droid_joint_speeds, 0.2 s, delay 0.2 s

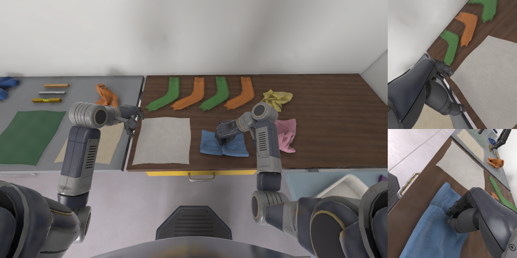R joints 10 18 -5 83 40 -99 -83, 440 -131 826, 0 1 -100, 7 100 1, 0, tips 15 37 125, 21 51 126, 2 49 126, -12 47 122, -27 49 110. L joints 68 27 -66 110 31 -82 -4, 470 239 921, 0 0 -100, -97 26 0, 74, tips 15 -2 124, 21 -91 125, 4 -91 126, -13 -92 121, -27 -93 108. Torso joints 622. Base. Head 0 57. Camera 103 1 1469, 54 0 -84, 0 -100 0

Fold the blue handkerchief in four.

[0.00, 0.06, 0.03, 0.15, 0.09, -0.16, 0.13, 0.99, 0.000, 0.000, 0.000, 0.000, 0.000, 0.000, 0.000, 0.000, 0.000, 0.000, 0.000, 0.000, 0.000, 0.000, 0.000, 0.00, 0.00, 0.00, 0.00, 0.00, 0.00, 0.00, 0.23, 0.000, 0.000, 0.000, 0.000, 0.000, 0.000, 0.000, 0.000, 0.000, 0.000, 0.000, 0.000, 0.000, 0.000, 0.000, 0.000, 0.000, 0.000, 0.00, 0.00, 0.00]
